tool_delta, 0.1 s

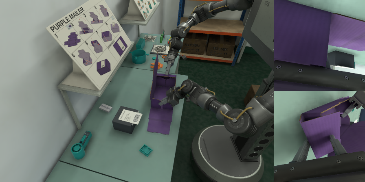R 164 751 973, -32 70 -64, -15 -70 -70, 58. L 103 789 739, -69 70 15, -22 0 -98, 2. Base. Camera 841, -4 68 73, 100 5 0

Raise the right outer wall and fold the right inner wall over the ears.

R502523516516500497499 L502499502500501500498 B500500500
